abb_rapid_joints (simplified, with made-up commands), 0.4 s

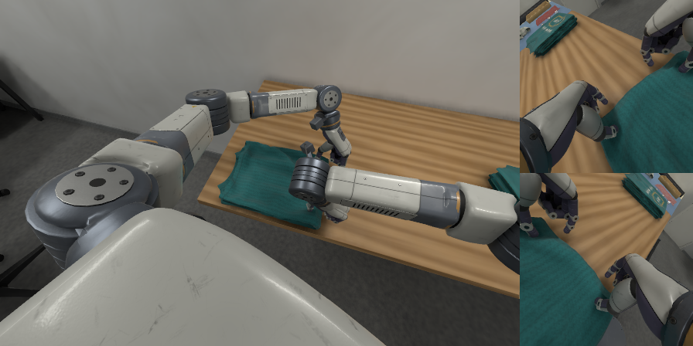R joints 82 -1 -104 104 62 -105 158, 411 62 38, 0 15 -99, 64 -76 -11, 30, tips 15 15 124, 15 78 125, 6 44 74, -10 40 66, -21 39 59. L joints 68 34 -75 75 101 -73 -44, 563 123 37, -22 8 -97, -14 98 11, 32, tips 15 -15 124, 15 -79 125, 6 -44 74, -10 -40 66, -22 -39 60. Torso joints 658. Base. Head 39 54. Camera 107 46 560, 46 37 -81, 63 -78 0
T_ROB_R: MoveAbsJ [82.0,-0.6,-103.7,104.4,62.4,-105.4,158.4], v10, fine, tool0;
T_ROB_R: g_MoveTo 30.3;
T_ROB_R: Set_thumb [14.9,15.5,124.0];
T_ROB_R: Set_index [15.1,78.0,125.2];
T_ROB_R: Set_middle [5.9,43.6,74.2];
T_ROB_R: Set_ring [-9.9,40.4,65.7];
T_ROB_R: Set_little [-21.1,39.3,59.4];
T_ROB_L: MoveAbsJ [68.2,33.8,-74.8,74.7,101.2,-72.9,-43.7], v10, fine, tool0;
T_ROB_L: g_MoveTo 31.5;
T_ROB_L: Set_thumb [14.5,-14.7,124.4];
T_ROB_L: Set_index [15.0,-78.5,125.4];
T_ROB_L: Set_middle [5.9,-43.9,73.9];
T_ROB_L: Set_ring [-9.9,-39.9,65.8];
T_ROB_L: Set_little [-21.5,-38.6,59.7];
Set_torso [658.0];
Set_base [0.0,0.0,0.0];
Set_head [38.8,54.3];

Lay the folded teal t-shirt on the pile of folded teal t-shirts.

T_ROB_R: MoveAbsJ [80.2,-0.8,-105.3,103.1,60.4,-104.0,158.4], v50, fine, tool0;
T_ROB_R: g_MoveTo 30.7;
T_ROB_R: Set_thumb [15.0,15.2,124.0];
T_ROB_R: Set_index [15.6,78.6,125.6];
T_ROB_R: Set_middle [5.9,43.6,74.3];
T_ROB_R: Set_ring [-9.9,40.3,65.3];
T_ROB_R: Set_little [-20.9,39.7,58.7];
T_ROB_L: MoveAbsJ [66.6,33.0,-74.9,73.1,100.5,-71.8,-45.2], v50, fine, tool0;
T_ROB_L: g_MoveTo 31.4;
T_ROB_L: Set_thumb [14.5,-14.9,124.4];
T_ROB_L: Set_index [15.0,-78.2,125.4];
T_ROB_L: Set_middle [5.9,-43.9,74.1];
T_ROB_L: Set_ring [-9.9,-39.3,65.0];
T_ROB_L: Set_little [-21.3,-38.6,59.7];
